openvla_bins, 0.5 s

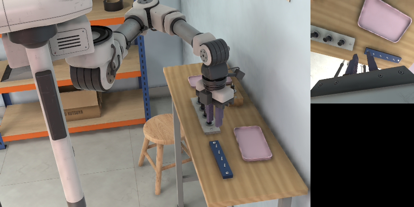R 178 50 1233, 8 85 53, 61 38 -70, 26. Base. Camera 1579, -7 -85 -52

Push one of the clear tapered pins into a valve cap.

132 156 109 128 128 128 35 128 128 128
